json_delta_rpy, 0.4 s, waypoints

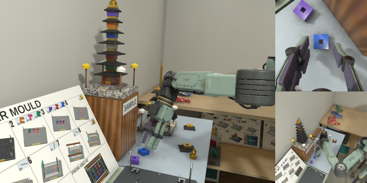R 648 229 48, 20 39 -90, 88 -47 0, 44. Base. Camera 300 1048 427, 43 -88 -21, -89 -45 5

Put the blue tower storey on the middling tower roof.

{"arm": {"position": {"x": 4.4, "y": 9.0, "z": -18.0}, "rotation": {"roll": 0.0, "pitch": -0.5, "yaw": 0.4}, "grip": 0.32}}
